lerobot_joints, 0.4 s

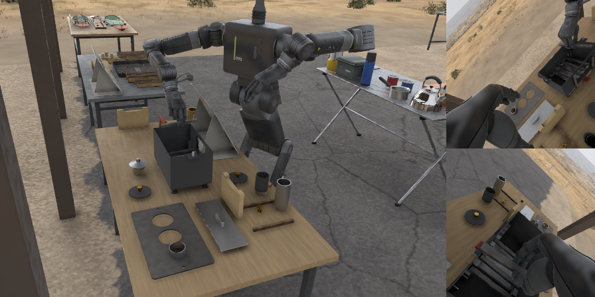R joints 69 46 -84 107 76 -49 -5, 430 -89 232, 0 0 -100, 42 91 0, 8, tips 15 34 124, 24 58 125, 7 58 125, -10 43 56, -22 42 51. L joints -36 113 39 99 125 -55 -28, 455 339 444, 0 0 -100, -70 71 0, 96, tips 15 12 123, 21 -106 124, 4 -106 125, -13 -107 122, -28 -104 102. Torso joints 381. Base. Camera 1535 970 883, -72 -53 -45, -61 79 4
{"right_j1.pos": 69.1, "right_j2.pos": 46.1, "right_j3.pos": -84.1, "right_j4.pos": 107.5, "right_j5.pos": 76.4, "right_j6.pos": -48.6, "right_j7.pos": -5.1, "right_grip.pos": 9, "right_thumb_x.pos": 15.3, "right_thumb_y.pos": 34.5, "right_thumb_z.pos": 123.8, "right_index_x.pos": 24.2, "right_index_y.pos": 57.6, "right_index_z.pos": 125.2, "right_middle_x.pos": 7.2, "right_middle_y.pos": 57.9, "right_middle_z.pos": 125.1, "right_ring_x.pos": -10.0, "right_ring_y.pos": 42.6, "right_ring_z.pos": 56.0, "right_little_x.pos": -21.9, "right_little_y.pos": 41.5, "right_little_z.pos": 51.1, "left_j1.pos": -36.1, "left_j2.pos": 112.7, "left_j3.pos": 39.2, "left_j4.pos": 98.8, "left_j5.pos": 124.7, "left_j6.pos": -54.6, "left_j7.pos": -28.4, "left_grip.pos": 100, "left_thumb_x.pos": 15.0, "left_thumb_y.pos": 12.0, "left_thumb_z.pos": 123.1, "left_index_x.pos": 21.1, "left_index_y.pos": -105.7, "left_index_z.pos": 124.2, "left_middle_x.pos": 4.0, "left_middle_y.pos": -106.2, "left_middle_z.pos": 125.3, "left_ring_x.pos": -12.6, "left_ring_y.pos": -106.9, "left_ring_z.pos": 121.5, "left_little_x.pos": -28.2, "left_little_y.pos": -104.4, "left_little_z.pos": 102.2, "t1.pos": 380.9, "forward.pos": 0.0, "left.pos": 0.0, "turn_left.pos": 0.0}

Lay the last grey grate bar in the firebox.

{"right_j1.pos": 68.8, "right_j2.pos": 28.3, "right_j3.pos": -83.2, "right_j4.pos": 95.0, "right_j5.pos": 57.2, "right_j6.pos": -53.5, "right_j7.pos": 23.2, "right_grip.pos": 0, "right_thumb_x.pos": 17.9, "right_thumb_y.pos": 58.1, "right_thumb_z.pos": 114.1, "right_index_x.pos": 21.6, "right_index_y.pos": 45.6, "right_index_z.pos": 120.4, "right_middle_x.pos": 5.4, "right_middle_y.pos": 46.2, "right_middle_z.pos": 119.2, "right_ring_x.pos": -10.3, "right_ring_y.pos": 42.0, "right_ring_z.pos": 56.0, "right_little_x.pos": -21.4, "right_little_y.pos": 41.6, "right_little_z.pos": 51.0, "left_j1.pos": -36.0, "left_j2.pos": 112.6, "left_j3.pos": 39.2, "left_j4.pos": 98.9, "left_j5.pos": 124.7, "left_j6.pos": -54.7, "left_j7.pos": -28.4, "left_grip.pos": 100, "left_thumb_x.pos": 15.0, "left_thumb_y.pos": 12.0, "left_thumb_z.pos": 123.1, "left_index_x.pos": 21.1, "left_index_y.pos": -105.7, "left_index_z.pos": 124.2, "left_middle_x.pos": 4.0, "left_middle_y.pos": -106.2, "left_middle_z.pos": 125.3, "left_ring_x.pos": -12.6, "left_ring_y.pos": -106.9, "left_ring_z.pos": 121.5, "left_little_x.pos": -28.2, "left_little_y.pos": -104.4, "left_little_z.pos": 102.2, "t1.pos": 380.9, "forward.pos": 0.0, "left.pos": 0.0, "turn_left.pos": 0.0}
